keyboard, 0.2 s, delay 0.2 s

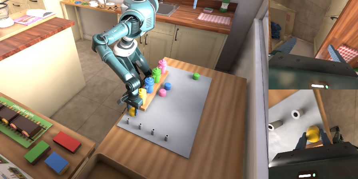R -6 759 635, -1 100 0, -79 0 61, 43. L 540 450 1603, 0 100 0, 30 0 95, 110. Base. Camera 791, 0 68 74, 100 0 0

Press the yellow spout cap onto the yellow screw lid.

R> r26 x7
